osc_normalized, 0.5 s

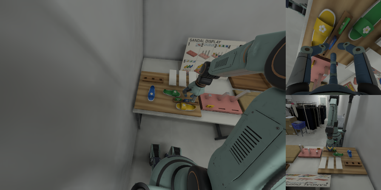R 413 -59 890, 0 0 -100, 100 -1 0, 27, tips 0 -22 146, 18 11 146, -18 11 147. Base. Camera 43 219 1464, 52 7 -85, 13 -99 0

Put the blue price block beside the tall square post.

[0.004, 0.004, -0.045, 0.000, 0.000, 0.000, 0.62, 0.000, 0.000, 0.000, 0.000, 0.000, 0.000, 0.000, 0.000, 0.000, 0.000, 0.000, 0.000]
